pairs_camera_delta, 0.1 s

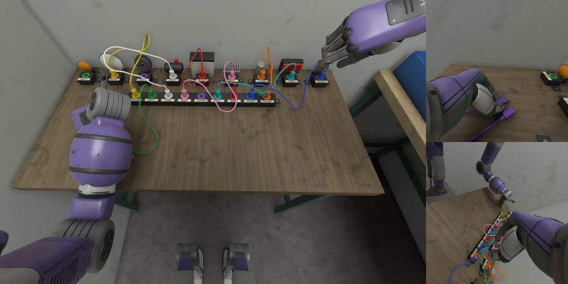R 239 -155 350, -4 7 100, -99 13 -5, 14, tips 15 27 124, 15 68 126, 6 43 74, -10 40 66. L -371 -81 575, -18 -8 98, 94 -29 15, 1, tips 17 -36 124, 16 -59 125, 6 -44 72, -10 -40 64. Base. Head 0 62. Camera 483, 0 -47 -88

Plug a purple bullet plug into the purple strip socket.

R: position x=+0 y=+0 z=+0 grip=-1 thumb thumb_x=+0 thumb_y=+0 thumb_z=+0 index index_x=+0 index_y=+0 index_z=+0 middle middle_x=+0 middle_y=-1 middle_z=+0 ring ring_x=+0 ring_y=+0 ring_z=+0 | L: position x=+0 y=+1 z=+1 rotation rx=-0.1 ry=-0.1 rz=+0.0 grip=-1 thumb thumb_x=+1 thumb_y=-19 thumb_z=-7 index index_x=+3 index_y=+17 index_z=-7 middle middle_x=+0 middle_y=+0 middle_z=-4 ring ring_x=+0 ring_y=+0 ring_z=-3 | base forward=+0 left=+0 turn_left=+0.0
